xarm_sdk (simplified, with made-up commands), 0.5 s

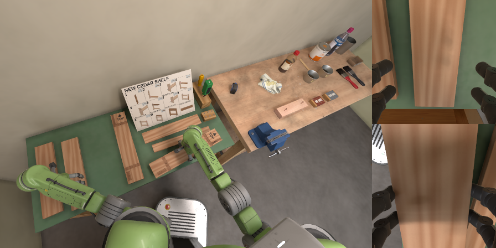R 454 64 68, -1 -2 -100, 81 59 -2, 82, tips 18 -51 147, 18 48 147, -18 48 147, -18 -51 146. L 201 632 89, 0 0 -100, 48 -87 0, 101, tips 18 58 146, 18 -58 147, -18 -58 147, -18 58 147. Base. Camera 158 153 1035, 44 -6 -90, 9 -99 11
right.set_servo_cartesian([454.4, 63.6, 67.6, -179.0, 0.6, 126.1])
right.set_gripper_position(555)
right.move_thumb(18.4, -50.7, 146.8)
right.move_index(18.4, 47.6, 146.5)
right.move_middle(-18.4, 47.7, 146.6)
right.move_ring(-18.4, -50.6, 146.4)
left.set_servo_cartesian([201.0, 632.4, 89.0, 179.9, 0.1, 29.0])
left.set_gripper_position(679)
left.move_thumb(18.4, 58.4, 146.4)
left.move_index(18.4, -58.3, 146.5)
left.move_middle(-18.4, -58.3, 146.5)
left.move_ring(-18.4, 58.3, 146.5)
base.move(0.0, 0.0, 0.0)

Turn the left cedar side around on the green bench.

right.set_servo_cartesian([455.2, 63.8, 74.7, -175.8, -0.5, 147.3])
right.set_gripper_position(454)
right.move_thumb(18.4, -19.8, 142.8)
right.move_index(18.4, 3.4, 136.3)
right.move_middle(-18.4, 2.5, 136.4)
right.move_ring(-18.4, -4.4, 137.0)
left.set_servo_cartesian([201.6, 632.8, 88.5, 179.9, 0.1, 29.0])
left.set_gripper_position(683)
left.move_thumb(18.4, 58.5, 146.3)
left.move_index(18.4, -58.8, 146.7)
left.move_middle(-18.4, -58.8, 146.7)
left.move_ring(-18.4, 58.9, 146.7)
base.move(0.0, -0.1, 0.0)
